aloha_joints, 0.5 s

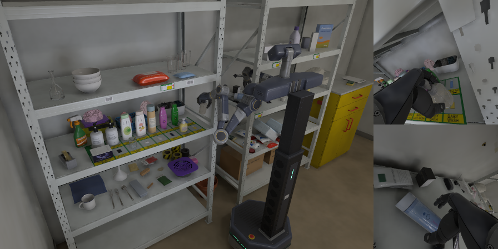R joints 30 81 -73 52 39 -88 62, 669 -335 99, -11 -5 -99, 69 -72 -4, 74, tips 15 2 124, 24 91 126, 6 92 125, -10 41 66, -21 39 59. L joints 87 55 -49 134 52 -96 38, 400 349 210, 33 -6 -94, -88 -37 -29, 44, tips 16 -16 124, 24 -75 125, 6 -75 126, -10 -43 56, -22 -41 51. Torso joints 747. Base. Camera -952 1357 942, 75 -47 -47, -54 -84 0
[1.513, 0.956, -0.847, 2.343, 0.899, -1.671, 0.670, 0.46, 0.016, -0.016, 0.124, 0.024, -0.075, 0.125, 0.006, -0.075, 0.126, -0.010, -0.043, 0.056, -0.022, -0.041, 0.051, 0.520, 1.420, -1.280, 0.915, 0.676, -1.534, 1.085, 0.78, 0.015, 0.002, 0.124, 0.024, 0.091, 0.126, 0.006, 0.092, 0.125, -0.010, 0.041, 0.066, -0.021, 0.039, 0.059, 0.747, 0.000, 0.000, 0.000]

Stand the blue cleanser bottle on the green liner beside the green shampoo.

[1.514, 0.958, -0.845, 2.345, 0.902, -1.672, 0.671, 0.31, 0.019, -0.056, 0.111, 0.021, -0.053, 0.119, 0.006, -0.055, 0.119, -0.010, -0.043, 0.056, -0.022, -0.041, 0.051, 0.405, 1.452, -1.299, 0.723, 0.638, -1.517, 1.076, 0.78, 0.015, 0.002, 0.124, 0.024, 0.091, 0.126, 0.006, 0.091, 0.125, -0.010, 0.041, 0.066, -0.021, 0.039, 0.059, 0.747, 0.000, 0.000, 0.000]
